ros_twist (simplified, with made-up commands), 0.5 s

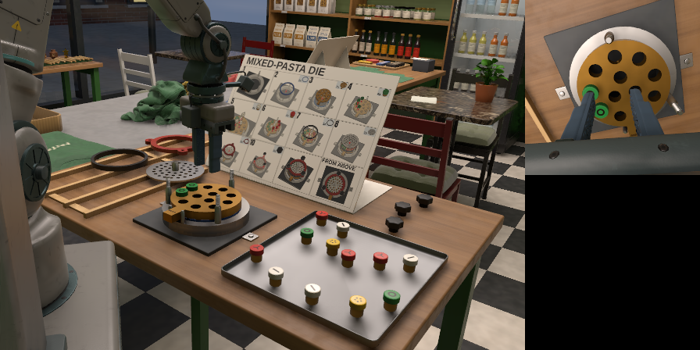R 353 -307 113, 0 0 -100, -91 -42 0, 38. Base. Camera -528 -142 437, 89 -28 -36, -29 -96 3

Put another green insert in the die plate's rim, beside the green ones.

twist: {linear: {x: -0.199, y: -0.197, z: -0.025}, angular: {x: -0.01, y: 0.01, z: -0.10}}
gripper: {position: 0.038}
cmd_vel: {linear: {x: 0.000, y: 0.000}, angular: {z: 0.000}}
